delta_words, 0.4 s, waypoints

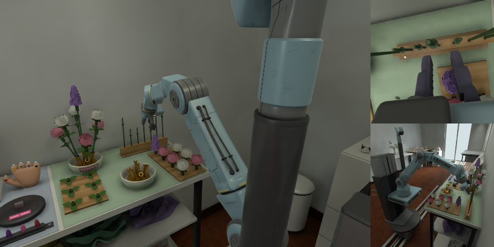R -196 371 1028, -34 81 48, 81 -1 58, 23. Base. Camera 534, 0 35 94, 100 0 0

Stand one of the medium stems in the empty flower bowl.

R left 13 down 23 away 22 tipaway 0 B500500500
